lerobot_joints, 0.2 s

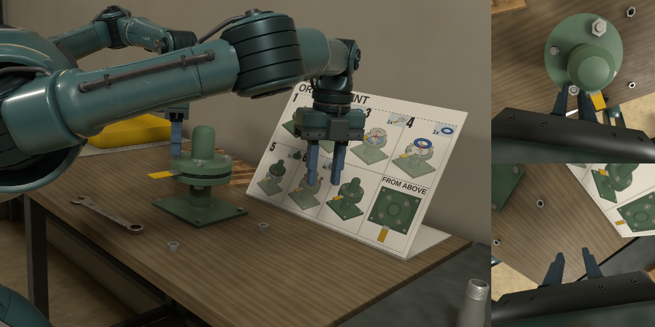R joints 112 27 -110 75 -69 86 -36, 547 -162 146, 1 0 -100, 98 -19 1, 34. L joints 111 38 -98 120 -73 86 62, 361 112 132, 0 -1 -100, -31 -95 1, 18. Torso joints 291. Base. Camera 53 -894 412, 41 87 -28, 91 -40 8
{"right_j1.pos": 112.3, "right_j2.pos": 27.1, "right_j3.pos": -110.5, "right_j4.pos": 74.9, "right_j5.pos": -68.7, "right_j6.pos": 85.9, "right_j7.pos": -35.7, "right_grip.pos": 31, "left_j1.pos": 111.0, "left_j2.pos": 38.3, "left_j3.pos": -98.4, "left_j4.pos": 120.0, "left_j5.pos": -73.4, "left_j6.pos": 85.6, "left_j7.pos": 62.0, "left_grip.pos": 17, "t1.pos": 290.8, "forward.pos": 0.0, "left.pos": 0.0, "turn_left.pos": 0.0}

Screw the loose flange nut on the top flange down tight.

{"right_j1.pos": 112.2, "right_j2.pos": 27.1, "right_j3.pos": -110.5, "right_j4.pos": 74.9, "right_j5.pos": -68.8, "right_j6.pos": 85.9, "right_j7.pos": -35.7, "right_grip.pos": 31, "left_j1.pos": 108.9, "left_j2.pos": 39.0, "left_j3.pos": -96.4, "left_j4.pos": 119.9, "left_j5.pos": -74.7, "left_j6.pos": 87.0, "left_j7.pos": 32.4, "left_grip.pos": 14, "t1.pos": 291.6, "forward.pos": -0.1, "left.pos": 0.1, "turn_left.pos": 0.0}
